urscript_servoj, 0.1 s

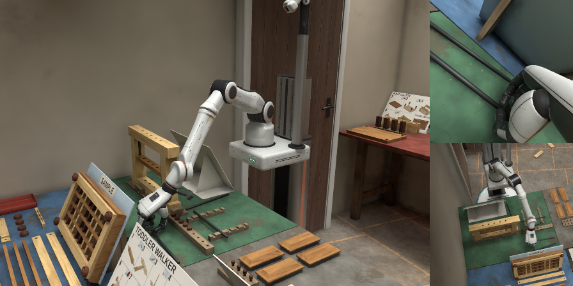R joints -21 60 80 113 -24 -87, 777 199 759, 1 -14 -99, 100 -4 1, 0, tips 24 52 154, 26 78 156, 9 61 96, -14 57 86, -30 57 77. Torso joints 577. Base. Camera 1351 1583 1595, -52 -81 -29, -84 54 0
servoj([-0.3584, 1.0479, 1.3972, 1.9667, -0.4171, -1.5247])
rq_move(255)
set_thumb([0.024, 0.052, 0.154])
set_index([0.026, 0.078, 0.156])
set_middle([0.009, 0.061, 0.096])
set_ring([-0.014, 0.057, 0.086])
set_little([-0.030, 0.057, 0.077])
set_torso([0.577])
set_base([0.000, 0.000, 0.0000])

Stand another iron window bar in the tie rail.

servoj([-0.3579, 1.0516, 1.3936, 1.9665, -0.4168, -1.5259])
set_thumb([0.025, 0.060, 0.151])
set_index([0.027, 0.072, 0.153])
set_middle([0.009, 0.061, 0.092])
set_ring([-0.014, 0.058, 0.082])
set_little([-0.030, 0.058, 0.074])
